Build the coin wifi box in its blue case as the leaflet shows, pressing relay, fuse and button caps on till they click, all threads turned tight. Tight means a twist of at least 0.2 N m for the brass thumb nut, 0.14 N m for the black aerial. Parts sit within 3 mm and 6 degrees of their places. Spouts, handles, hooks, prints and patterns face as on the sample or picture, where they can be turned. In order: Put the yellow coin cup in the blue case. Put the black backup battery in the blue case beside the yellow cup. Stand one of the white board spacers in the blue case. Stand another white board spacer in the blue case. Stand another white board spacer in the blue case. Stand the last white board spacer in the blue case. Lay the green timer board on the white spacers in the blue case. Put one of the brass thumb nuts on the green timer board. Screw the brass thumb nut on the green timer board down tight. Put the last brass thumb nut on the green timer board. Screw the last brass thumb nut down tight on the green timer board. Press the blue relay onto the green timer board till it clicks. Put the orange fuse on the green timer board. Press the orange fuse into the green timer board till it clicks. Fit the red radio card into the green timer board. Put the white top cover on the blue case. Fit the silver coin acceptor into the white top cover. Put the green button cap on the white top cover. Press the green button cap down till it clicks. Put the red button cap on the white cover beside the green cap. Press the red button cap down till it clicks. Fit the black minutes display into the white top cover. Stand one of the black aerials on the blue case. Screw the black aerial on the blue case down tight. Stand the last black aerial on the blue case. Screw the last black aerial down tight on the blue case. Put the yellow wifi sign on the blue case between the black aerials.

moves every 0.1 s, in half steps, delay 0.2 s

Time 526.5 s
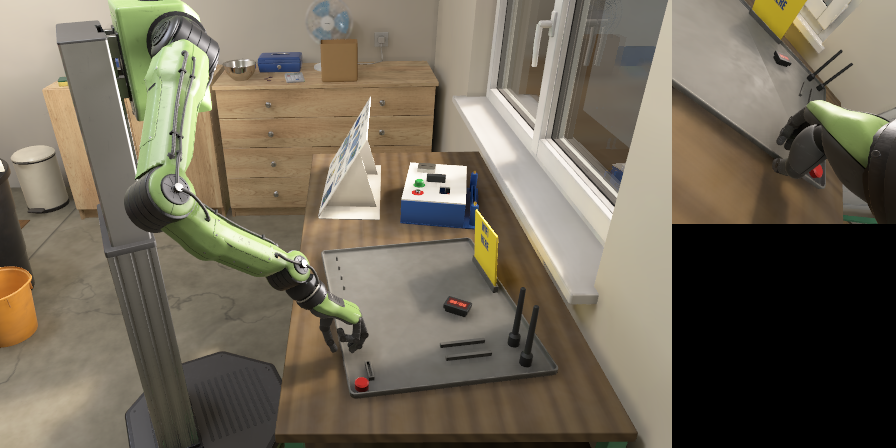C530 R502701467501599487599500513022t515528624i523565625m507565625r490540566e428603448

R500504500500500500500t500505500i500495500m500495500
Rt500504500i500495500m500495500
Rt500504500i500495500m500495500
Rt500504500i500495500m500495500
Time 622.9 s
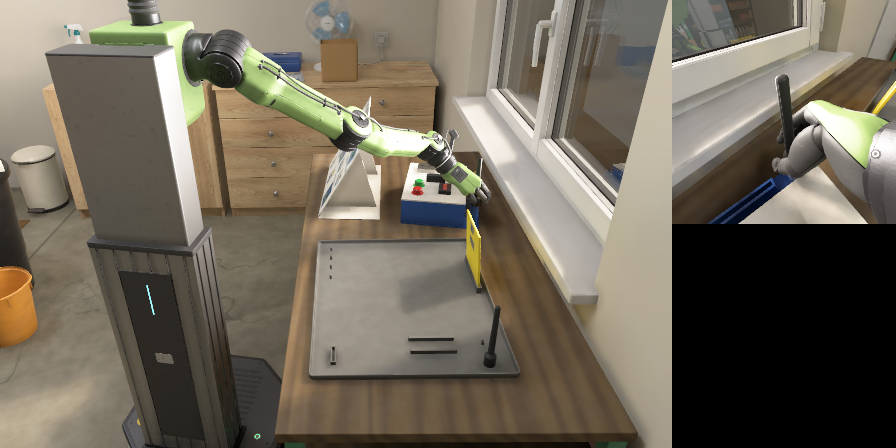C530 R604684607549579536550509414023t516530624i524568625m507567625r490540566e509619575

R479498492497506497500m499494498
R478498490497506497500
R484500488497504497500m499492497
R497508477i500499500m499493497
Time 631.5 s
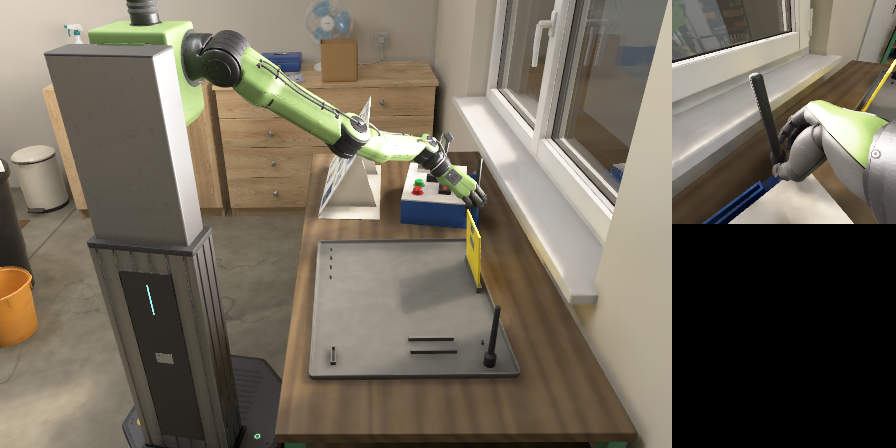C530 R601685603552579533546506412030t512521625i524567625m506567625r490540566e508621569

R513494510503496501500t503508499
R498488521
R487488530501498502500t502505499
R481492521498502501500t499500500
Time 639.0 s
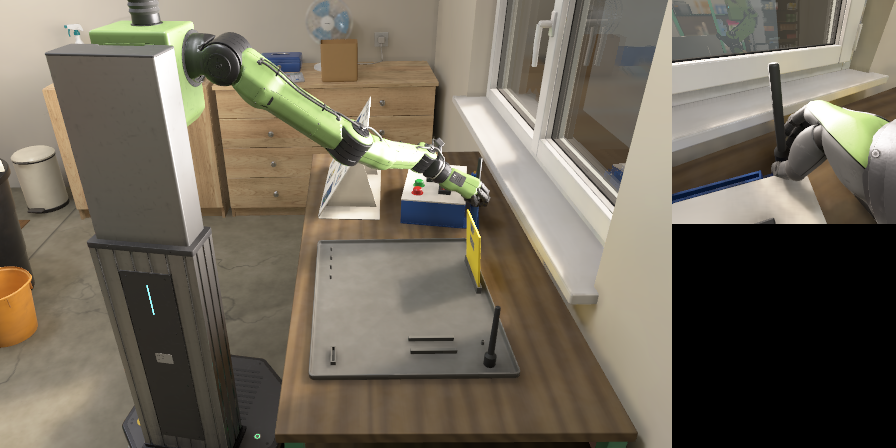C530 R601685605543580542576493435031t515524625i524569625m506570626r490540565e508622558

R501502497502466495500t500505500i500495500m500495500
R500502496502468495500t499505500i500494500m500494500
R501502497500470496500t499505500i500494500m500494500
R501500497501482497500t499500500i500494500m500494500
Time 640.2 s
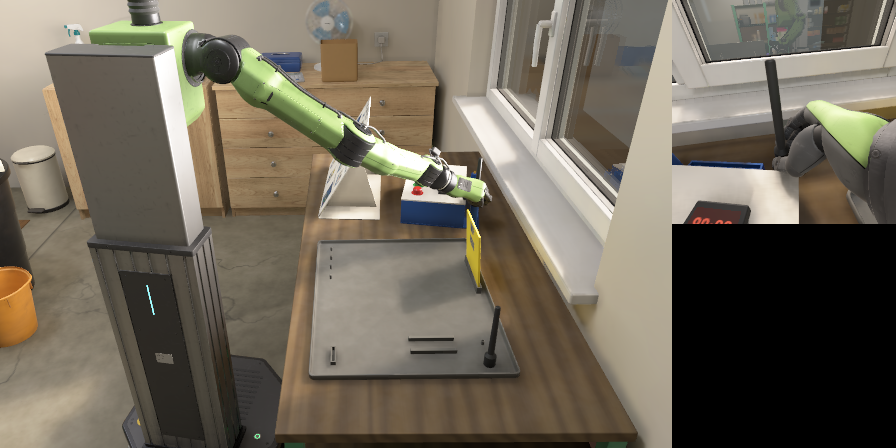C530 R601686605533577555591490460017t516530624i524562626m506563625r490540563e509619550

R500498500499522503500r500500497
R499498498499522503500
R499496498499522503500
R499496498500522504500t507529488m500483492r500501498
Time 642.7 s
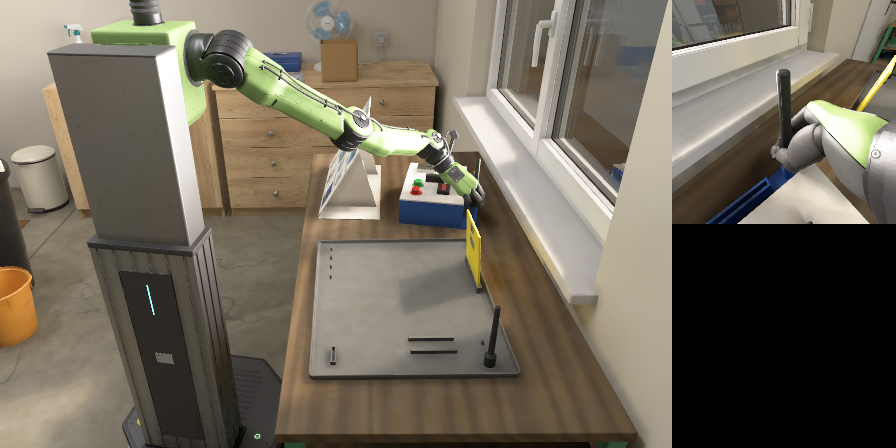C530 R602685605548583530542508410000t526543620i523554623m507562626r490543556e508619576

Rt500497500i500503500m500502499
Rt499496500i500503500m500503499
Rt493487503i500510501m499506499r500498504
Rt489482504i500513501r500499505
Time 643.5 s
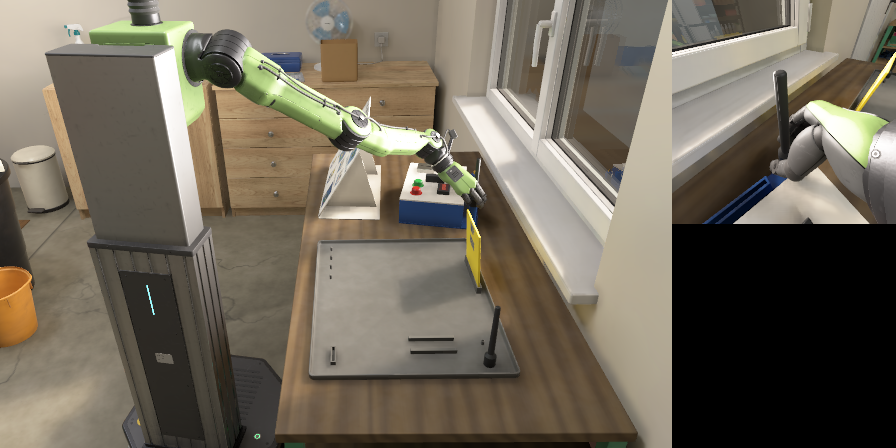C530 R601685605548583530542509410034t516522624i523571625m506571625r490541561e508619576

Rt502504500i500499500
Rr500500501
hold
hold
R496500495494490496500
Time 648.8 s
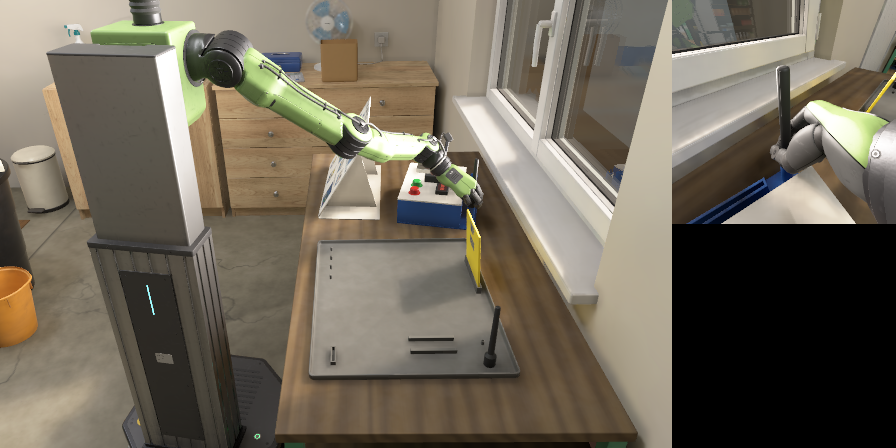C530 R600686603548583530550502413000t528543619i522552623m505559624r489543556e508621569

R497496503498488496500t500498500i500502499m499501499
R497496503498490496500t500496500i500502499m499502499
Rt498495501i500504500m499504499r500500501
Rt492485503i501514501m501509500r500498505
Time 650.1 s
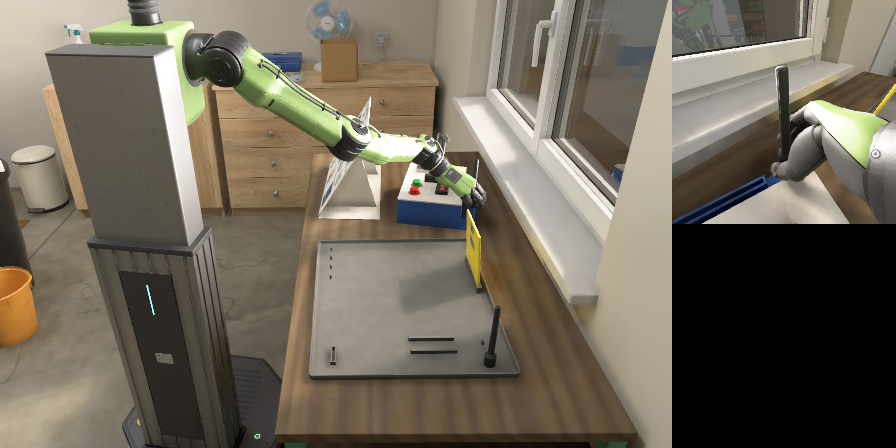C530 R600685604548582532556500417033t515523624i524571626m506571625r490540566e508622566

R490502491498470490500t500499500i500499500m500499500
R498500495499468492500t500500501
R501502497499466494500
R502502499501464493500
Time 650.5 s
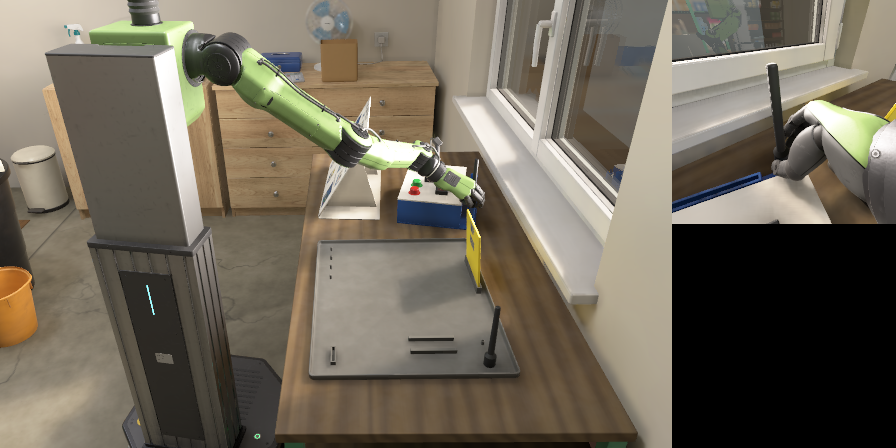C530 R598685603547580538568495427029t515525624i524569625m506569625r490540566e508622558

R501504497502464495500
R500502496503466497500t499499499
R500502496501466497500
R503502497501464497500t498505500i500495500m500496500
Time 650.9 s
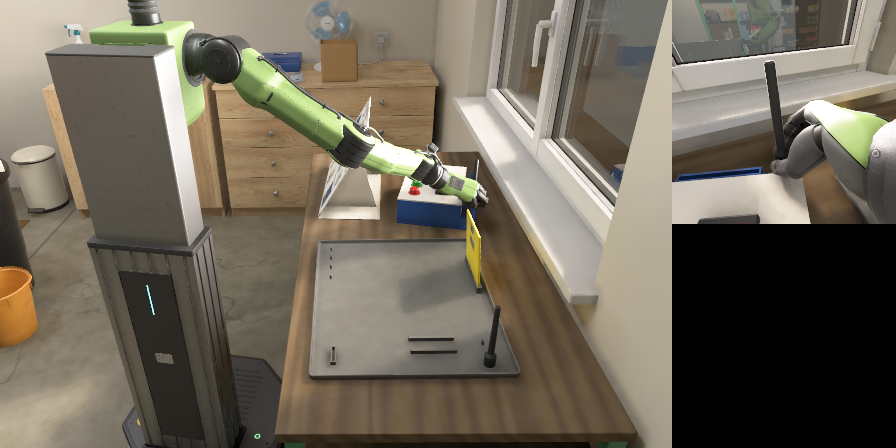C530 R598686603539578549584492447029t516525625i524569626m506570625r490540566e509619549

R504500498499466498500t498503500i500494500m500495500
R501500497499472498500t498497500i500494499m500495500
R503500497499484498500i500494500m500495500
Ri500499500m500495500
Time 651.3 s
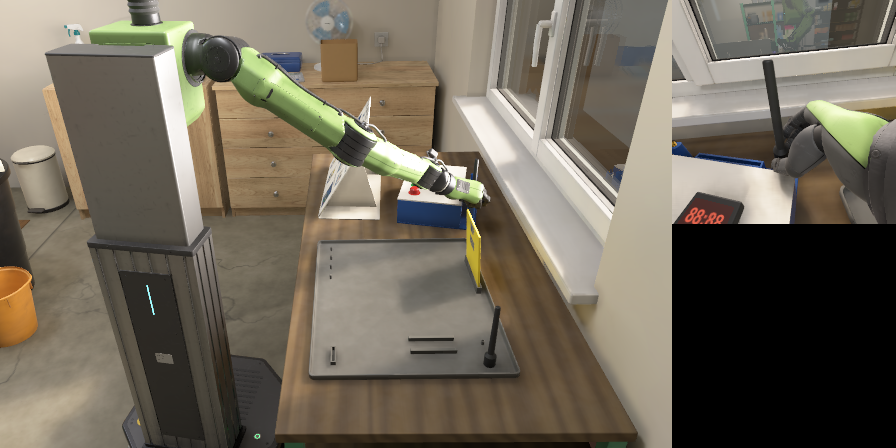C530 R598686603527577558595490469022t516528624i524565626m506566625r490540566e510617545

R501500502500498500500m500495500
Rt498499500i499497499m500500499
Rt499511498i498491498m500495498r500500499
Rt500522494i498486496m499490495r500500497
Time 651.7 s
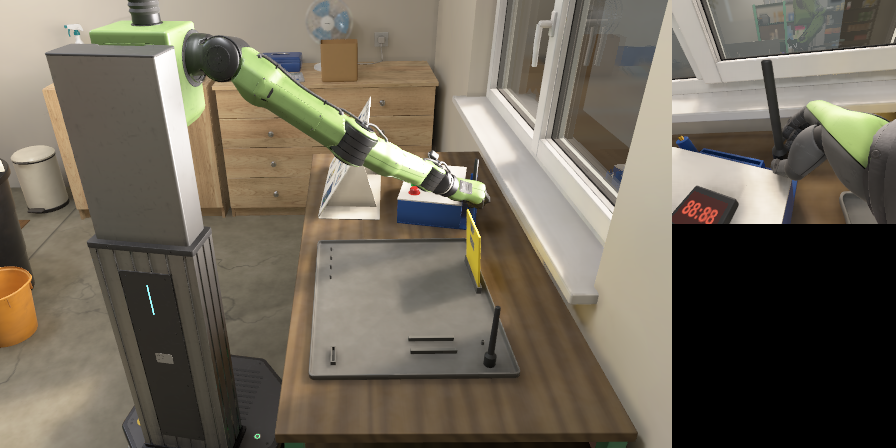C530 R598686602524577559596489474021t517526624i524564626m506562626r490540566e510616544

Rt502529489i497483494m499486493
Rr500500497
R500500500500502500500t501521493i498486495m500489496r500500497
R500500500500508500500t501519494m500490497
R498498501501514502500r500500497
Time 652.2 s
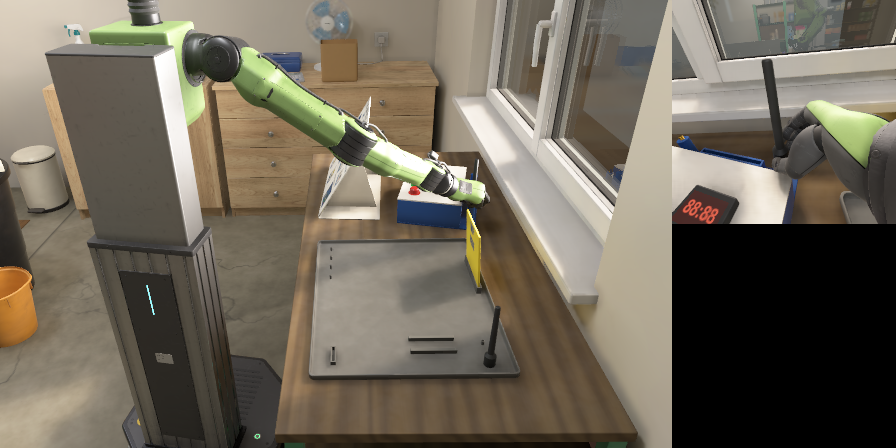C530 R598686603524577559596489474017t516529623i523562626m506561624r490540563e510616544

R499498503501516502500r500501497
R499498503501518502500
R497498503500520500500t502523492i497485495m499488494r500501498
R499498503498520501500t503521493i497486495m499489494r500501498
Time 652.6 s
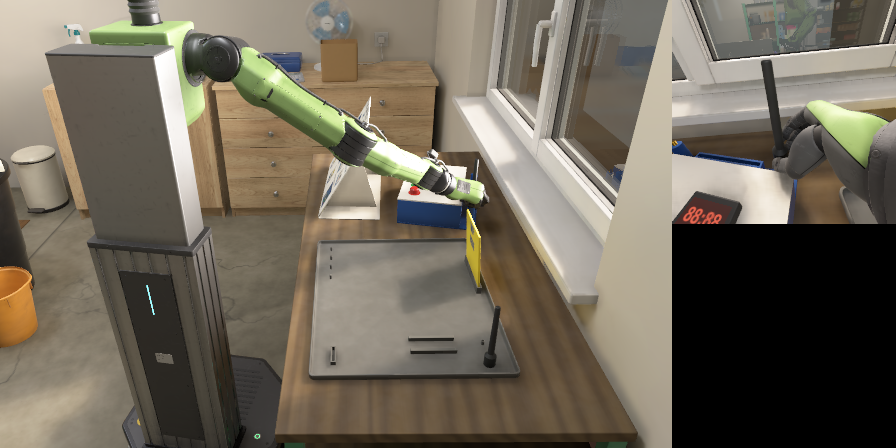C530 R598686603528577557594490467017t516529624i525562626m506561625r490540559e510616544

R498498501498520501500t504520494i497487496m500489495
R498498501501520502500t505521493i497486495m500488494r500501499
R498498501501520502500t506523492i497484494m500486493r500501499
R498498501499520503500t507526490i496482493m499484492
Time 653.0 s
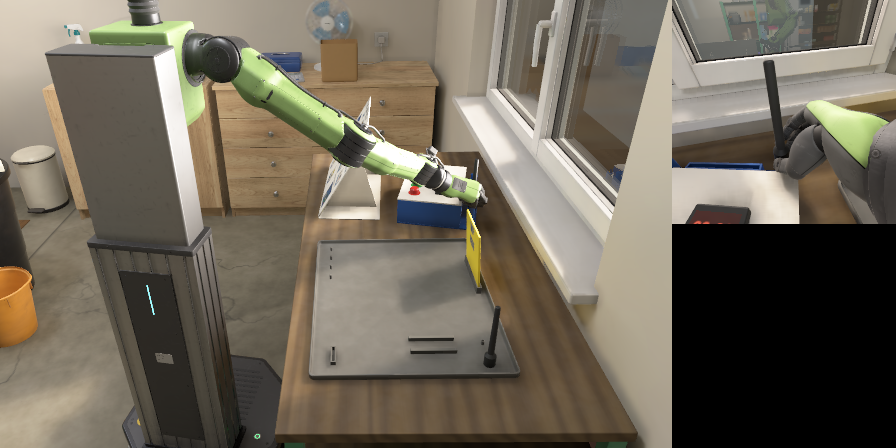C530 R598686603535578552588491454017t514530623i525562626m506562626r490542556e509618546

R498498501498520501500t508527490m499483492
R500496500499520503500
R500496500499522503500i496481493m499482491
R500496500499522503500t511525490
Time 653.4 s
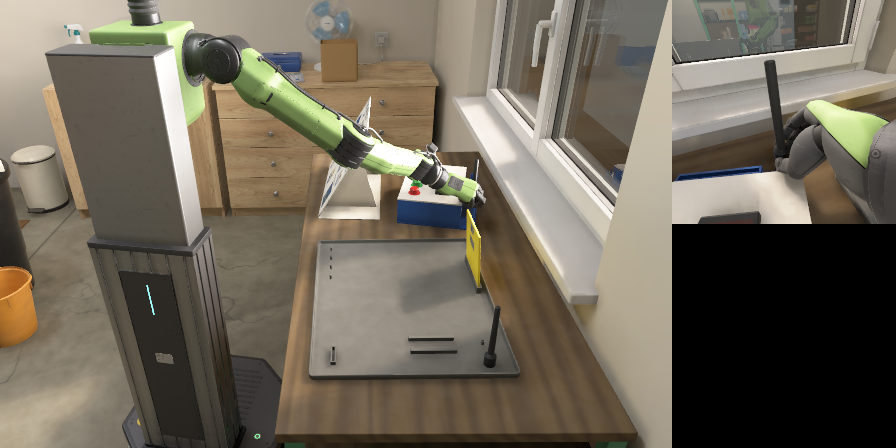C530 R598686603541578547581492442016t512531623i525562626m506563626r490543555e509620549

R502496499499520503500
R502496499499520503500t513525490i496481492m500481490
R501496497500520504500
R499496498502518504500t515525491
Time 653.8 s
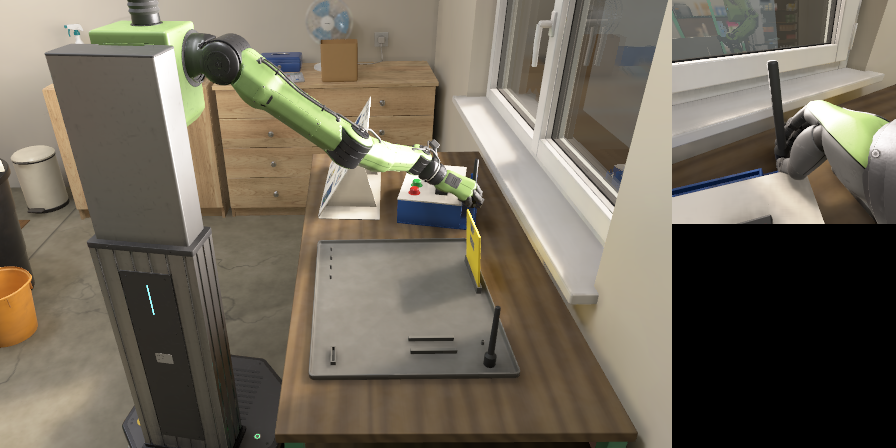C530 R598686604545579541573494432015t510532622i524561626m505563626r490543555e508622554

R499496498501512502500
Rt517525491
R500496496500504500500
Rt519525490m498479489
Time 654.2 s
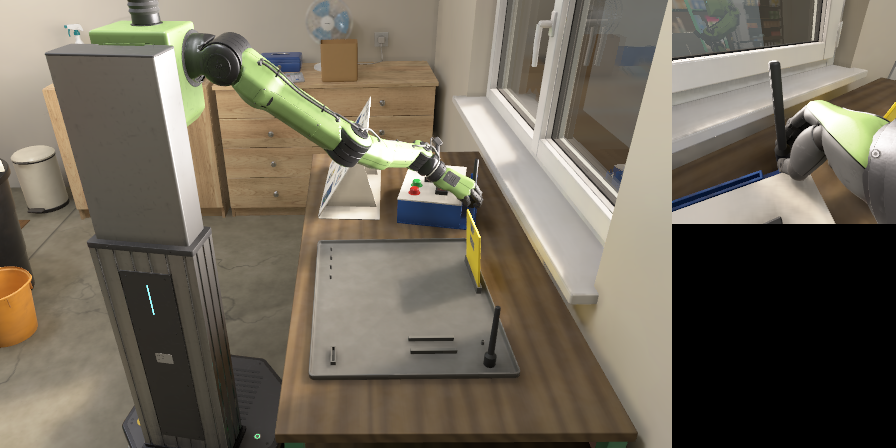C530 R598686604547581536566496425015t509532622i524561626m507564626r490543555e508623559

Rt514520494i497486494m498484492
R500496496499498498500t505507499i499495499m500494498
R500496496498494496500t500499500i500501500m501501500
R500498496500492496500t500498500i500502500m501502500
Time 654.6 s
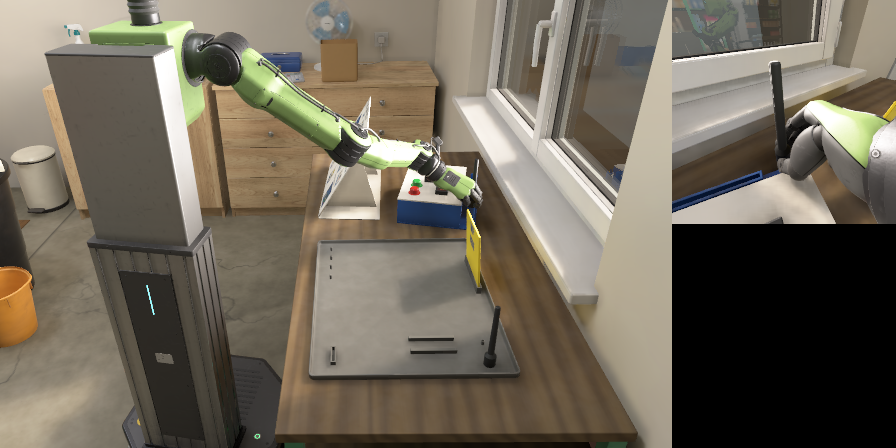C530 R598686604547581536565496424015t509532622i524561626m505564626r490543555e508623559

R500498496500488496500t500497500i500503500m501503500
R500498496500480496500t500496500i500504500m501504500
R503500497499472494500t503493501i499508499m500505499r500498505
R501502497502466495500t504492502i500506499r500499505
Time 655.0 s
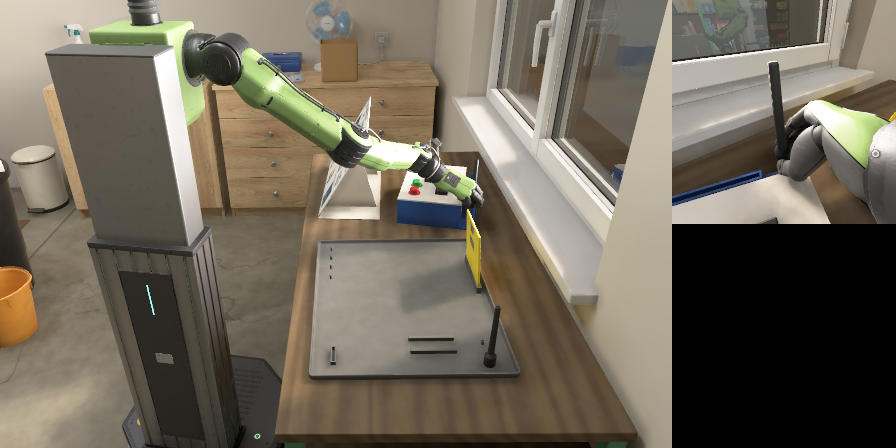C530 R598685603546580539570494429021t509529622i524564626m507566627r490543555e508622556

R500502496502462495500t505492502i500503499m499501499r500499505
R500500496501462497500t503491502r500499506
R501500497501462497500t500500502i500496500m500495500r500499506
R502500499501462497500t497503501i500496500m500494500
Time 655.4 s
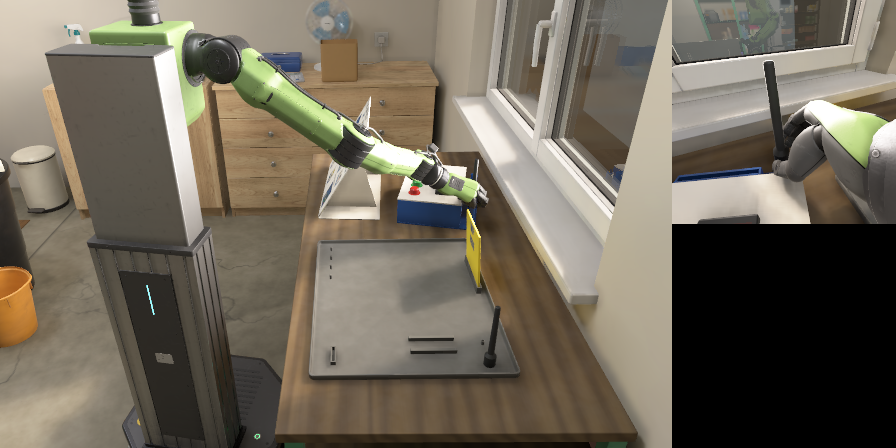C530 R598686603539578550584492447030t516525623i524570625m507571626r490541560e509619548

R501502497499466498500t496504500i500496500m500494499
R501500497499480498500t497505500i500495500m500494500
R502500499t498499500m500495500
Rt498500500i499500500m500499500
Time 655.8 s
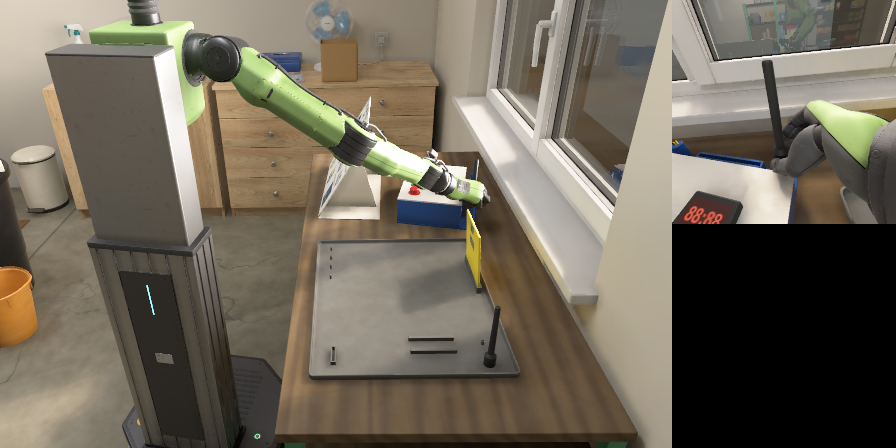C530 R598686603526577559595490471022t517528625i524566625m506565625r490540566e510616544

Rt499512496i499496498m500496497r500500499
R499500503500506500500t501524492i498491497m499491495r500500497
R499498503501512502500t502532487i498486495m499486493
R499498503501516502500t502530488r500500497
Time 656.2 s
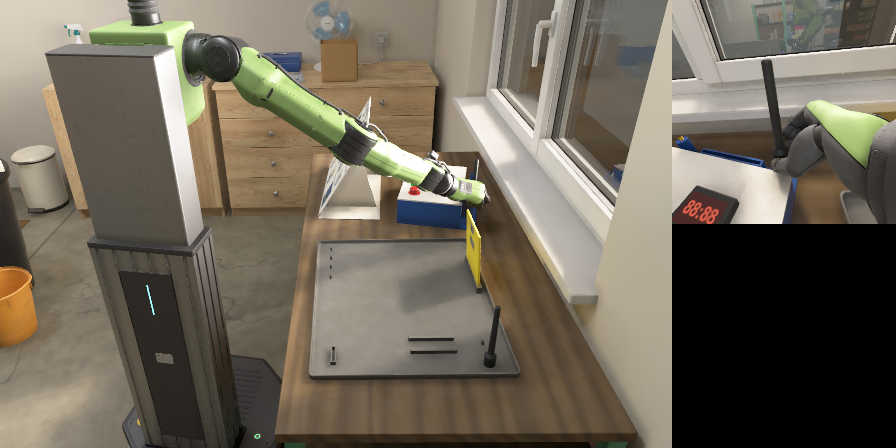C530 R598686603525577559596490474020t517528625i523565625m507563625r490540566e510616544

R500498500500518500500i499486495r500500497
R500498500498520501500
R500498500500520500500t504529488r500500497
R500496500500520500500m499486494
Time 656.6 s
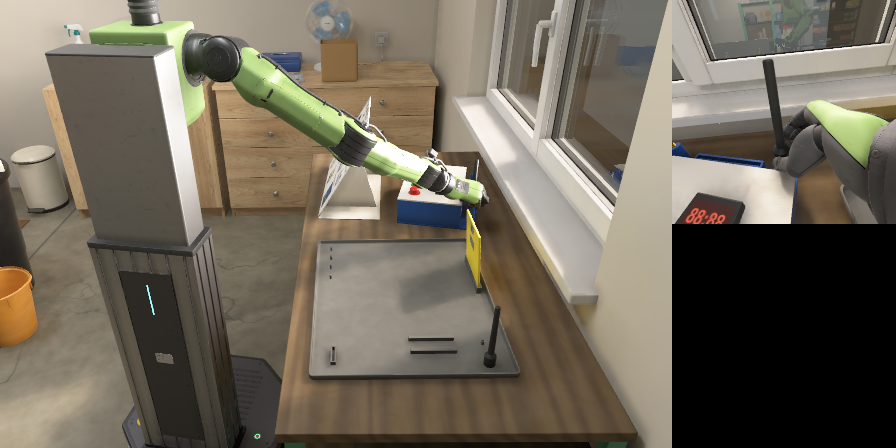C530 R598686603530577556593491464017t515531624i524564625m506563625r490541562e510617545

R500496500500520500500m499485493r500501497
R500496500498522501500
R502496499498522501500t507527489i497486495r500501498
R502496499499520503500
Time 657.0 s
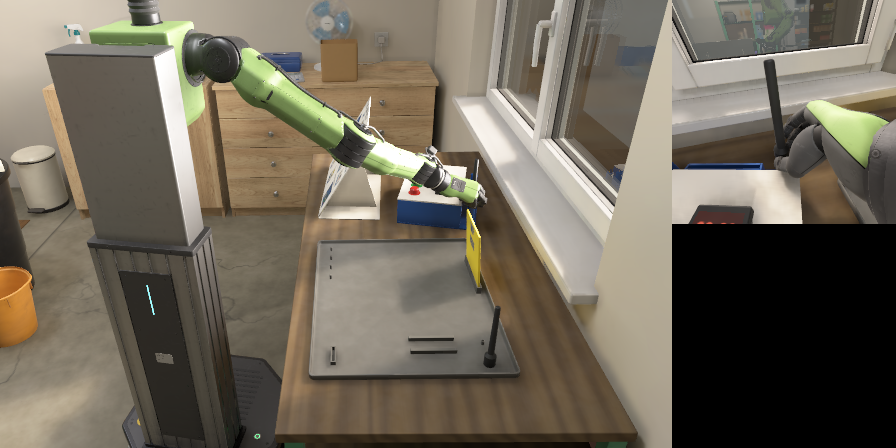C530 R598686603536577552587492452016t514532623i525564625m506563625r490541559e509618547

R502496499499520503500t508527489i496485495m500484492r500501498
R502496499499522503500
R504494498499522503500t510526489m500483492r500501499
R504494498499522503500
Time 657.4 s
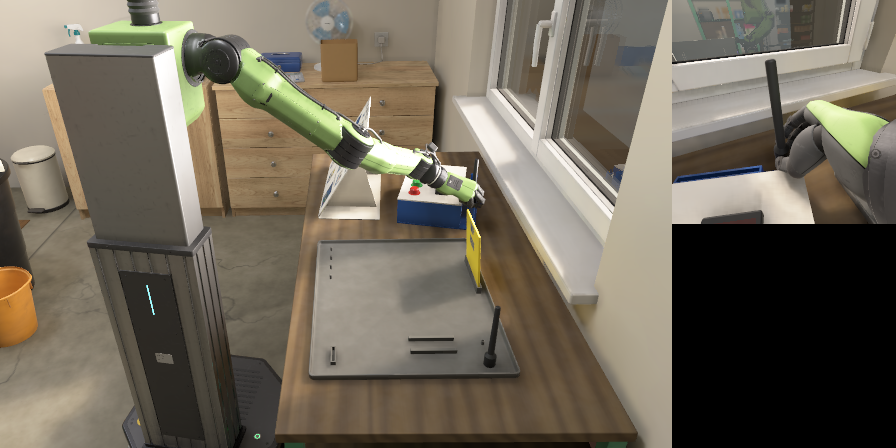C530 R598686603542578546580493440016t512533623i525564625m506564625r490542557e508621551

R504494498499520503500t513526489
R503494497500520504500
R503494497502518504500t515526490m498481490
R503494497501514502500
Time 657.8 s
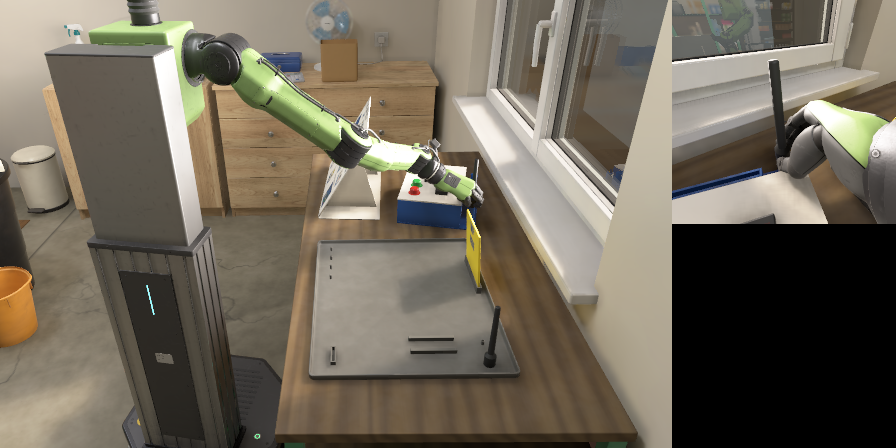C530 R598686604545580539571494430016t510533622i524564625m507565626r490543556e508622556

hold
Rt518526490i497485494
hold
Rt514521493i498489496m501485493
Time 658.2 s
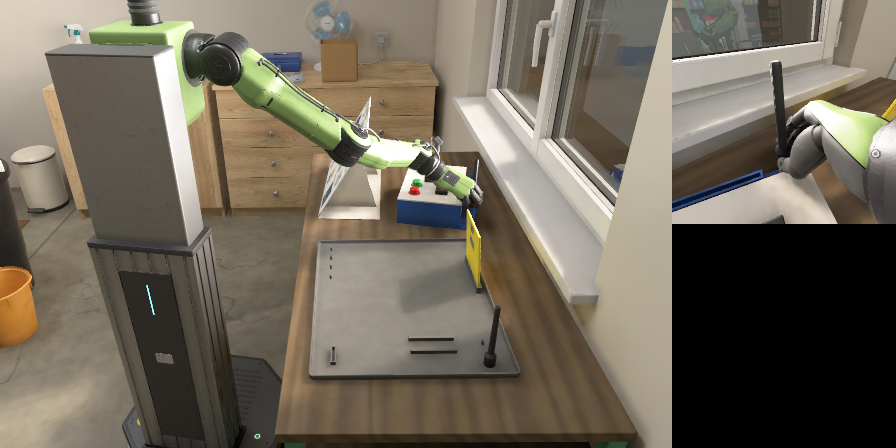C530 R598686604547581536565496424016t509533622i524563625m505565626r490543556e507623559

R499496494499498498500t504507498i499497499m500495498
R499496494499494498500t499500500i500501500m500501500
R499496494498494496500t499499500i500503500m499502500
R500496496499494498500t499498500i500504500m499504500
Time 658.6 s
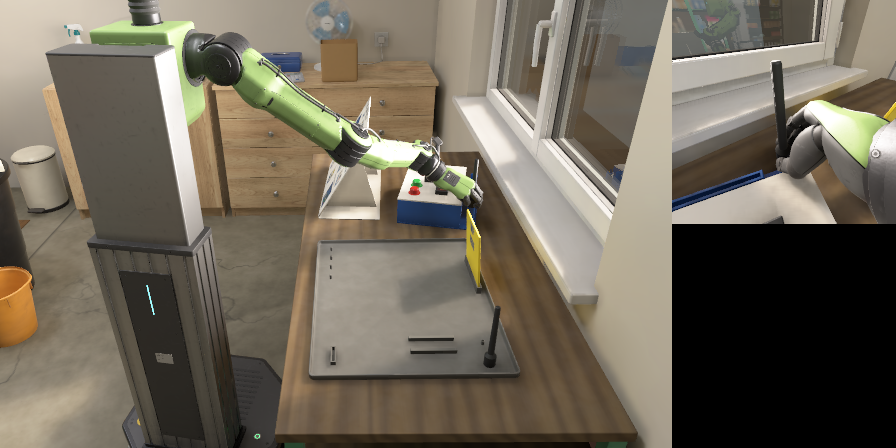C530 R598686604547581537566495425017t511531623i524563625m505565626r490543556e508623559

R501498497499494498500t499498499i500504500m499505500
Rt502495500i500505500m501505500r500498504
Rt504494501r500499505
Rt505494501m502501499r500500506
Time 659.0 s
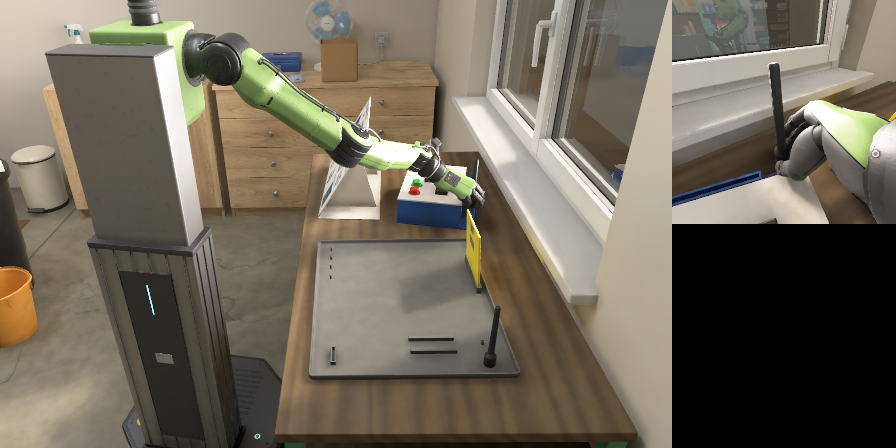C530 R598685603546580538569494428026t510527623i524568625m504570626r490543556e508622556

R498496501t505495501r500499506
R498478501500502496500t504497501
R497456499499504492500t501498500i500502500m500502500r500499503
R490436493496504486500t499500500
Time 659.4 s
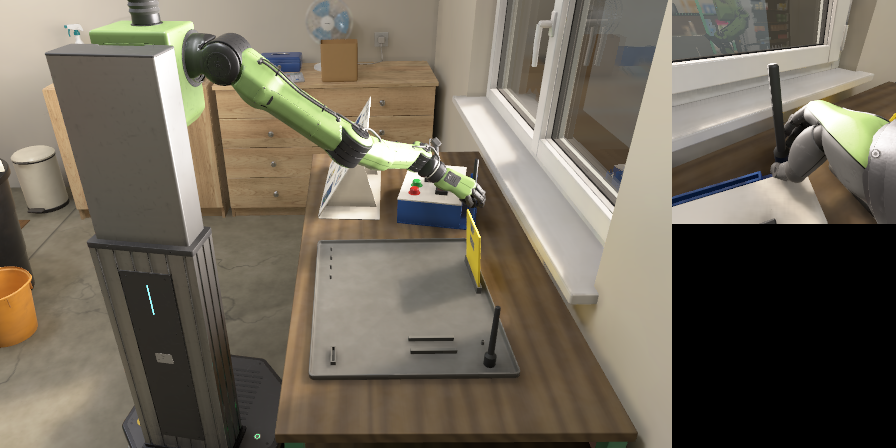C530 R598685603547580538569494428035t516521624i524570625m506571625r490541563e508622556

R483424486495506483500m500501500r500500501
R481414478489514481500
R482414473487522481500
R482430464487524481500
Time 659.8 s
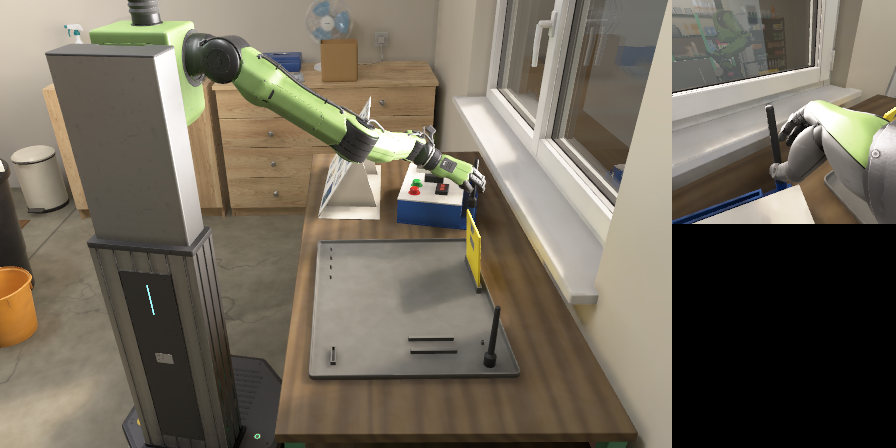C530 R596671601556576533565484426037t516520624i524572625m506573625r490541565e511616548

R483452457489522485500
R489480455493516488500
R493500459497510493500
R496506476
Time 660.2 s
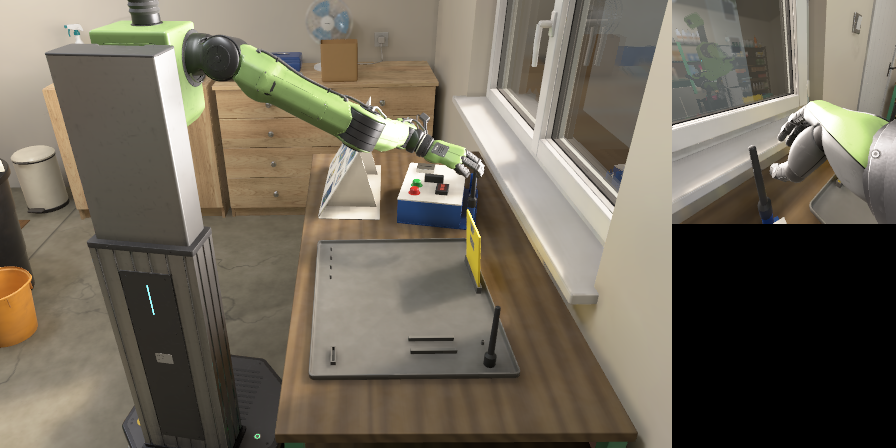C530 R593657593569570517550471418037t516520624i524572625m506573625r490540566e515608544

hold
R500500500500500500500
hold
hold
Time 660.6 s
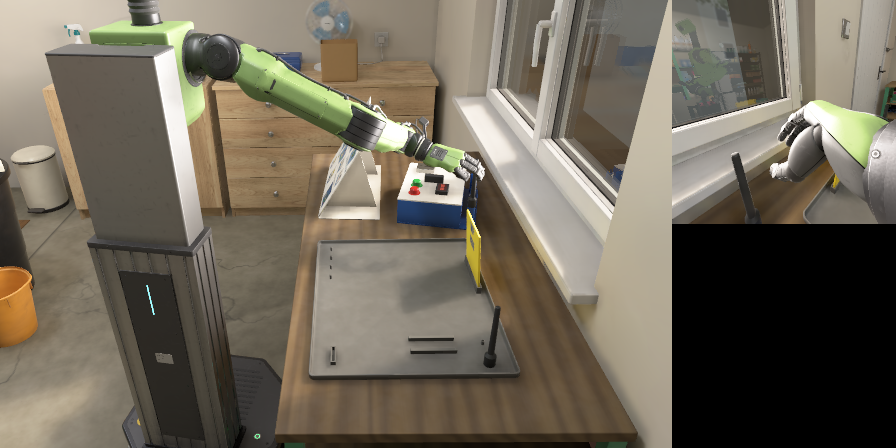C530 R593658588571569515547469417037t516520624i524572625m506573625r490540566e515606542

B500500493
B500500481
B500500466
R500500496 B500500454
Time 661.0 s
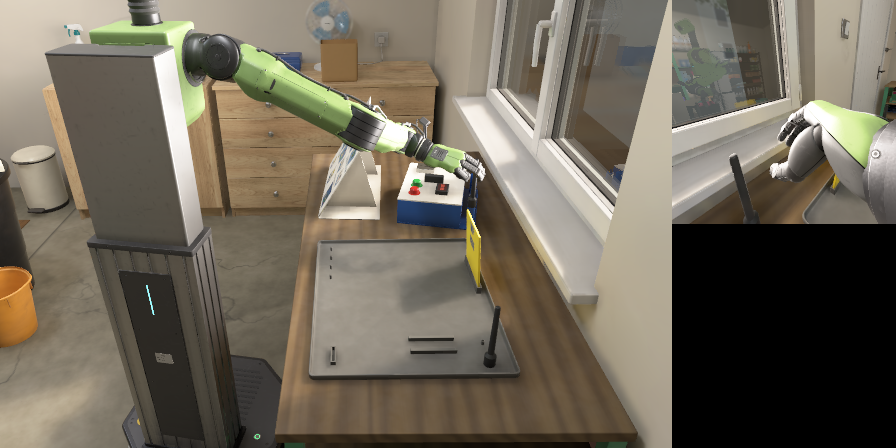C530 R593658586571569514546469417037t516520624i524572625m506573625r490540566e515606542

B500500443
B500500434
R499498498 B500500427
B500500423
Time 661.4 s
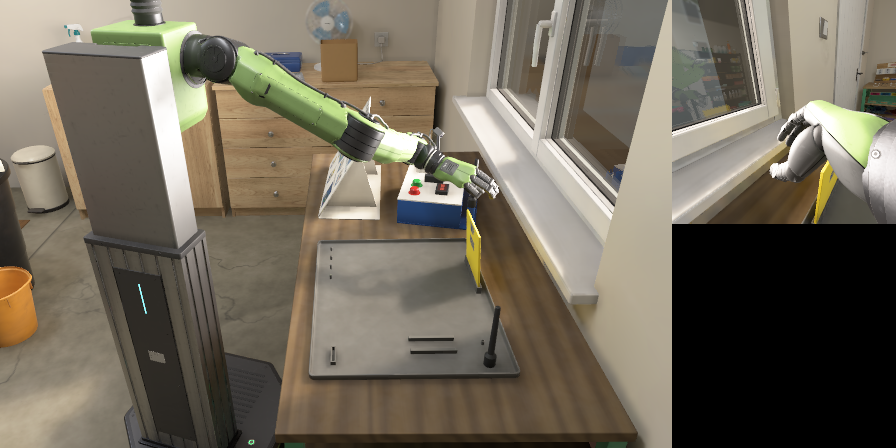C530 R596658558573569504534469411037t516520624i524572625m506573625r490540566e513606527

R499498498500500500500 B500500422
B500500422
B500500426
B500500432
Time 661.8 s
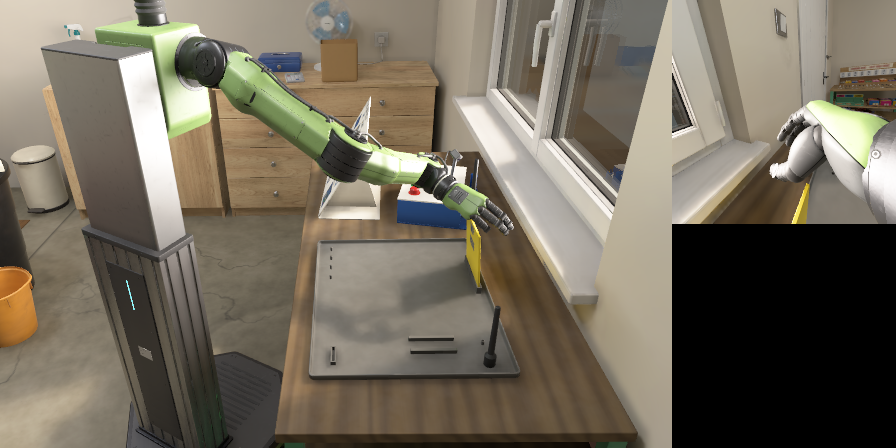C530 R592658512572568487513469406037t516520624i524572625m506573625r490540566e505606501

B500500440
B500500450
R501500503 B500500462
B500500475
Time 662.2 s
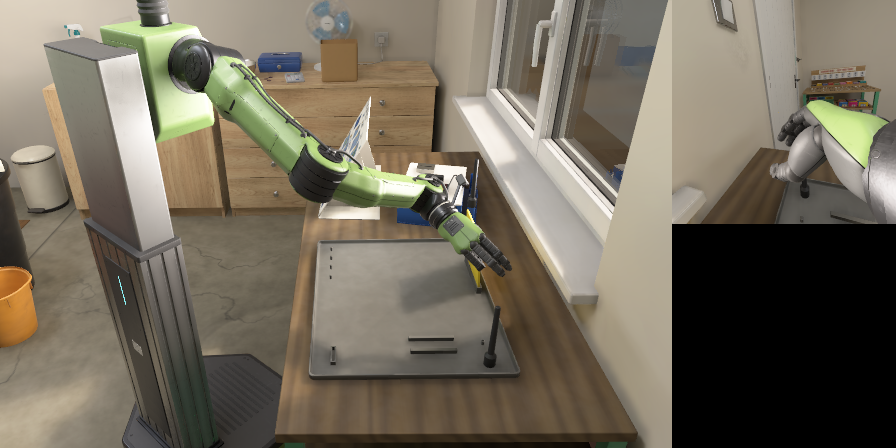C530 R581658475568568474495469405037t516520624i524572625m506573625r490540566e493606480

R500498504 B500500489
R500498504
hold
hold
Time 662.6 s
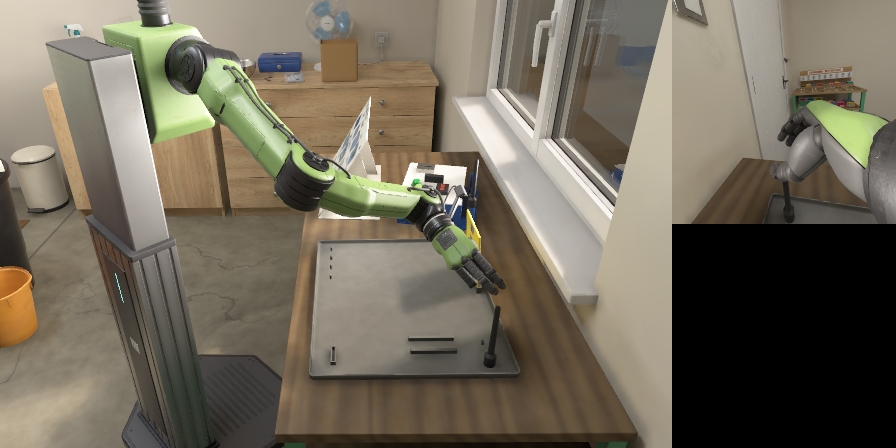C530 R576658464566569470489469406037t516520624i524572625m506573625r490540566e487606473

hold
hold
R492514491
R484530479503500499500
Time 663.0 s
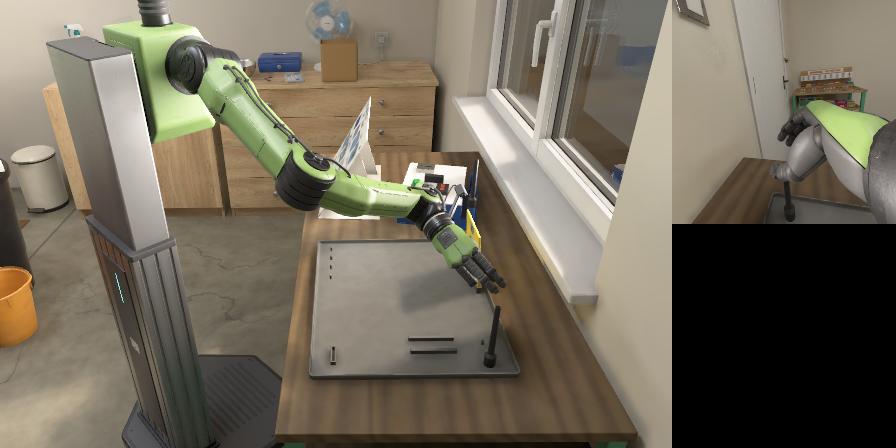C530 R577658465566569470489469406037t516520624i524572625m506573625r490540566e487606473

R481548473506500501500
R482564471510498503500
R484578477515496506500
R487586483517492507500
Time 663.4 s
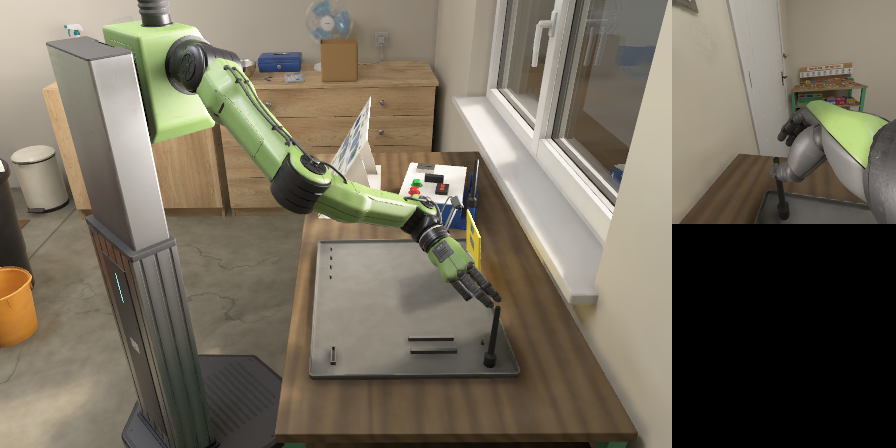C530 R574666460566570472489472405037t516520624i524572625m506573625r490540566e485608472

R489580491518492508500
R489570498515492506500
R493554505513494505500
R497538505510496503500
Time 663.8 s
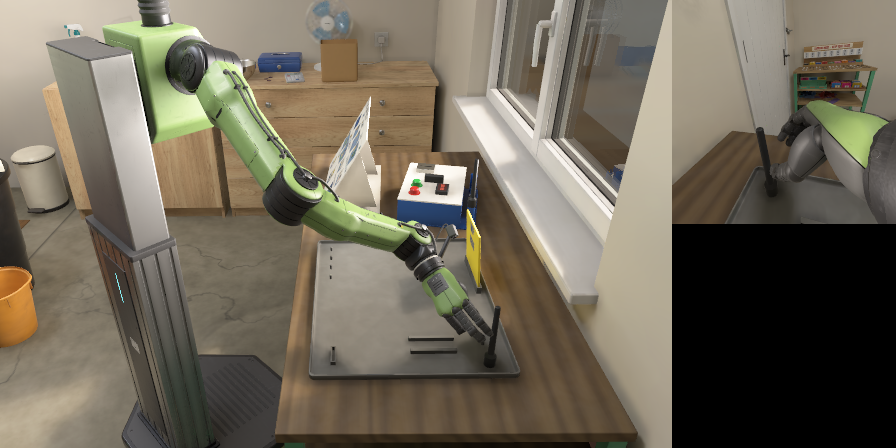C530 R571683457563576484495483402037t516520624i524572625m506573625r490540566e481614473

R498522503
R499508502502498501500
hold
hold
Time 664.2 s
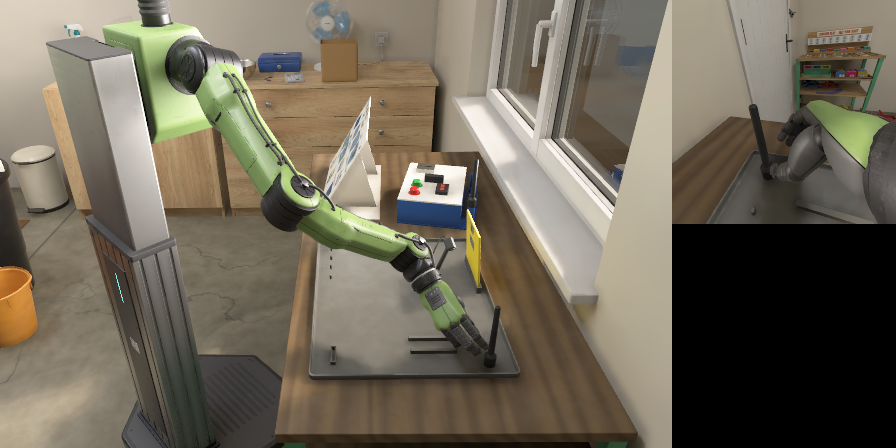C530 R570690458562578490498488401037t516520624i524572625m506573625r490540566e479618475

hold
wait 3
R507510500503500502500
R516522500505500503500
R518528501507502504500
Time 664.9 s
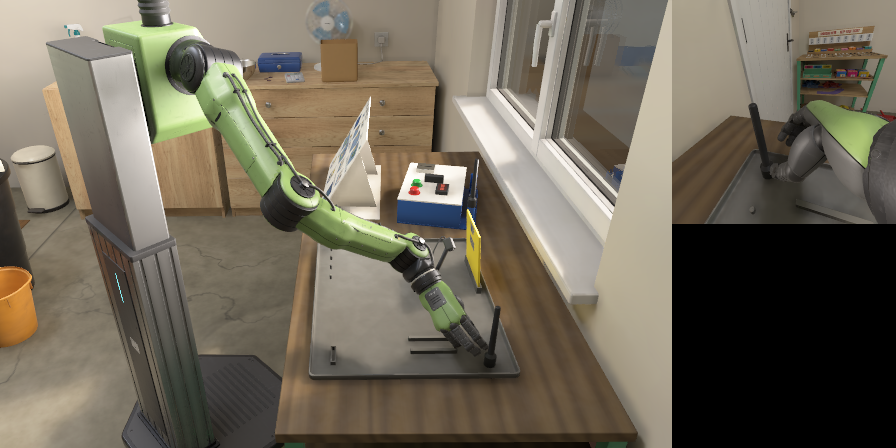C530 R570690458562578490499489401037t516520624i524572625m506573625r490540566e479618475

R518524501507502504500
R516522500505500503500
R514518499505500503500
R512518500505500503500
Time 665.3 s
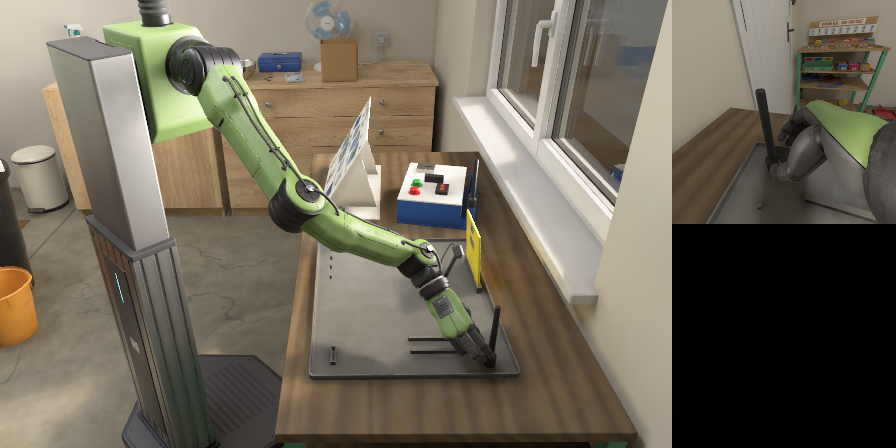C530 R574696459560580494498493400037t516520624i524572625m506573625r490540566e481623481

R512516500
R510512499502500504500
R507510500502500504500
R506510501
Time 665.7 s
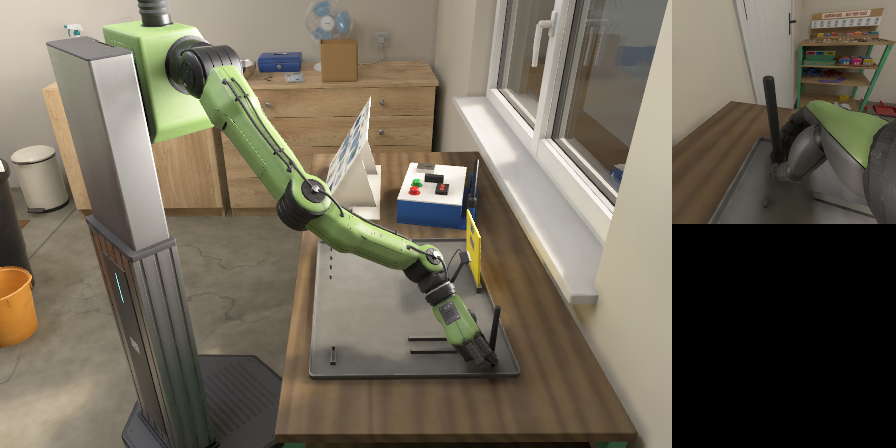C530 R577699459558581496499497400037t516520624i524572625m506573625r490540566e484625487

R504508500502500501500
R504506500502500501500
R504504500t499504500i500496500m500496500
R502504501502502501500t499505500m500496500
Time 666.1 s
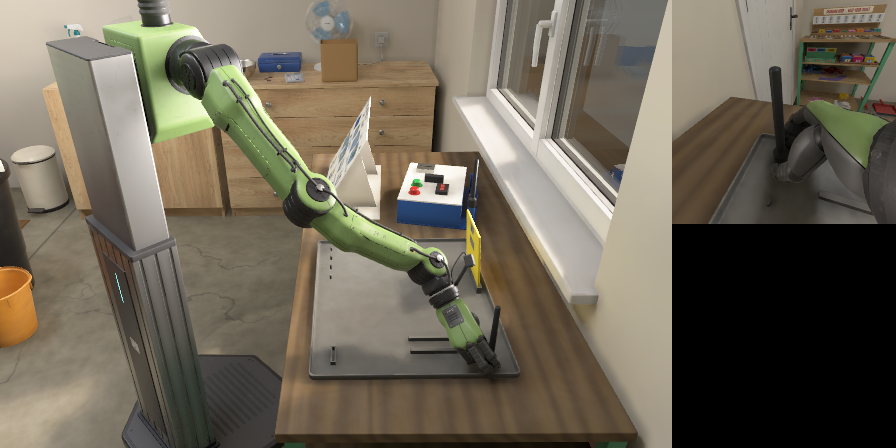C530 R578701459556583498499498400037t516520624i524572625m506572625r490540566e487626491

Ri500496500m500496500
R500500500500500500500t500504500i500495500m500496500
Rt500504500m500496500
R500500500t500504500i500495500m500496500
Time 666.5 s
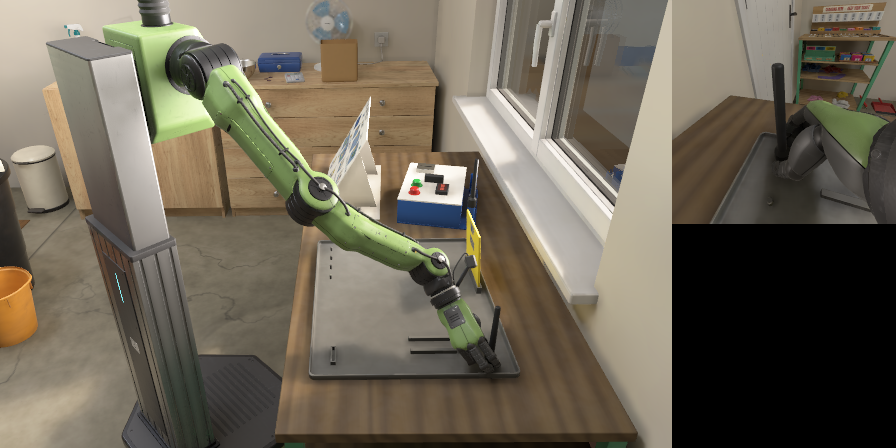C530 R578702459556583498498499400028t515525624i524568625m506568625r490540566e488626493

Rt500504500i500495500m500496500
Rt500499500i500495500m500498500
Ri500495500m500501500
R500498500t501508498i499497499m500497499
